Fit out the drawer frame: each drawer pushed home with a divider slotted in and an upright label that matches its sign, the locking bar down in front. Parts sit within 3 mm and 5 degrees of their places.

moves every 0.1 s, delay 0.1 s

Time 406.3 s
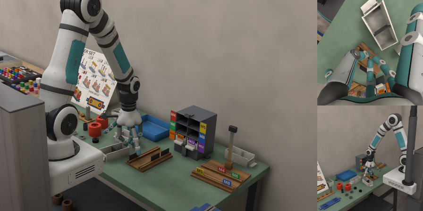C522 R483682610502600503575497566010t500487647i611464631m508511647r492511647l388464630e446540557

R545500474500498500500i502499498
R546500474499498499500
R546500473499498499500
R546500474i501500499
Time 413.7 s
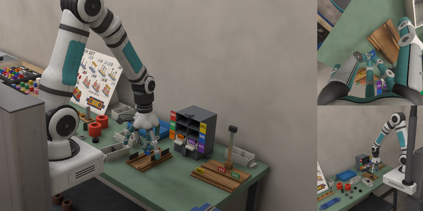C522 R494678596509599494573498568001t500493647i594470643m506507649r493508648l406470643e446538550

R451502518500502500500
R451504518500502500500
R452506519499502500500
R452508518499503500500
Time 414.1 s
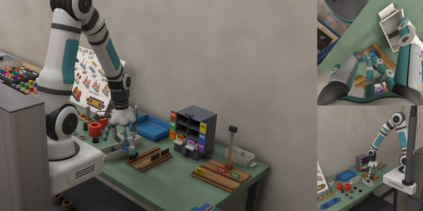C522 R472679604510599493575497566001t500493647i594470643m506507649r493508648l406470643e439536551

R456510517499503500500
R462510514500503499500
R474508509500502500500
R486504505500501501500
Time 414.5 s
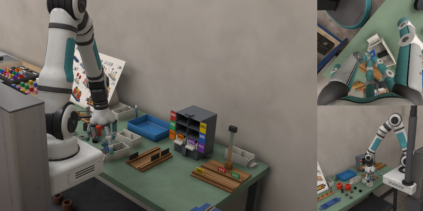C522 R453684610512599491578496562001t500493647i594470643m506507649r493508648l406470643e433538559

R494502502
R497501500
hold
hold
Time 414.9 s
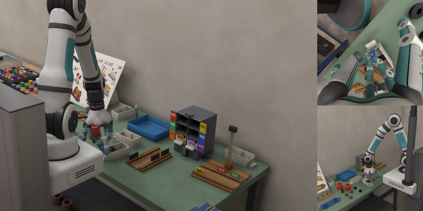C522 R451685611511599491579497562001t500493647i594470643m506507649r493508648l406470643e433539560

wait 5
R501499499
hold
hold
hold
R500502499501501498500t500508495i501499500m492489492r507492494l499499499
R500504499502501497500t500513492i500499500m489485489r509489491l500499500
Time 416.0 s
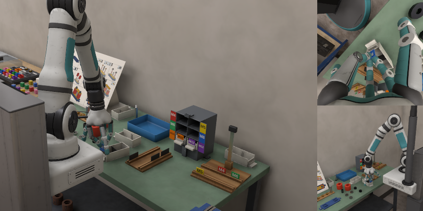C522 R451685611511599491579497562001t500493647i594470643m506507649r493508648l406470643e433539560

R500504500503501497500t500514491i498501501m489484488r510488490l502500501
R500504500503501497500l503501502
R499507499i497501501l504502502
R500509499i497501501
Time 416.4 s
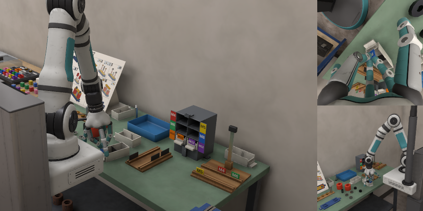C522 R451687612516599495579491560000t500494646i592470644m506506649r494507647l408470644e432539562

R503507500
R504504501
R503503501
R501502500501500500500
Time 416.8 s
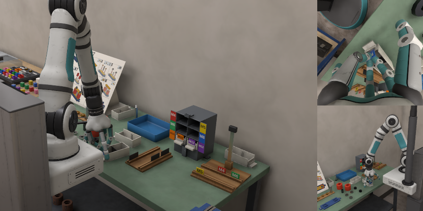C522 R452690612516599495579491560000t500494646i589471645m506506649r494507647l410471645e433541565

R499501500
R498500500501500501500
R500501499504500503500
R501502497507500505500
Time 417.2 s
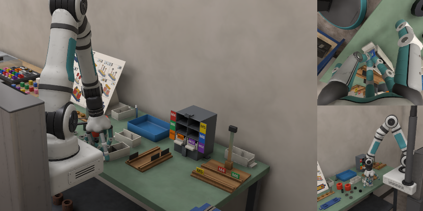C522 R451691613514599496580491560000t500494646i589471645m506506649r494507647l410471645e434541565

R502503496507500505500
R502503496506500504500
R501502497504500502500
hold
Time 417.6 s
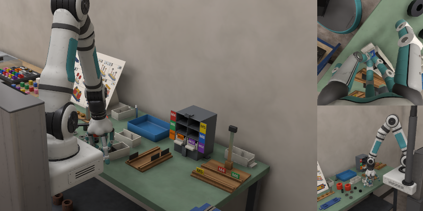C522 R452692612508600505580491559000t500494646i589471645m506506649r494507647l410471645e435540563

hold
hold
Rt500507496m494492495r506494496
Rt500501500m500499500r500499500
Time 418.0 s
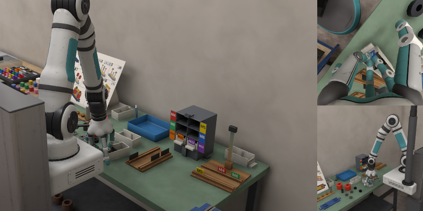C522 R452693612508600506580490559000t500493646i589471645m506506649r494507647l410471645e435540563

Rt500499500m500501499r500501500
Rm500500498r500500499
Rt500499499m500500498r500500499
Ri502499499m501501499r500501499l498499499
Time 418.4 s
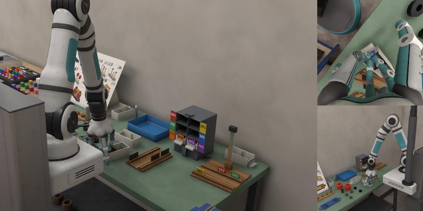C522 R452693612508600506580490559004t500492647i589471645m507508648r493508647l410471645e435540563

Rt500495499i503499499m503504499r498503499l497499499
Rt500493500i513496493m502504499r498503500l488496493
Rt500495500i516495490r499502500l486495491
Rt500498501i514495490l485495490
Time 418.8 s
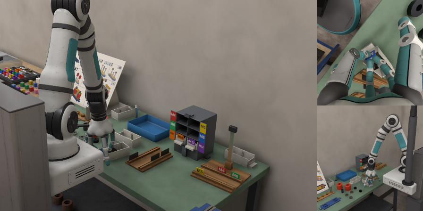C522 R452693612508600506580490559012t500486646i597468641m509511647r491511647l403469641e435540563

Ri511496492m500501500l489496491
Ri507498494l492498494
R501502499499500501500i505499496m499500500
R501506499498499503500l496499496
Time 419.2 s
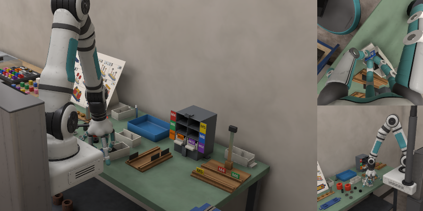C522 R452693612507600506580491559013t500485647i611464631m509512647r491511647l391465633e435540563

R502510500496499505500
R502511500496499505500l496499496
R501508500497499503500
Rm503500501r498501501l496498496
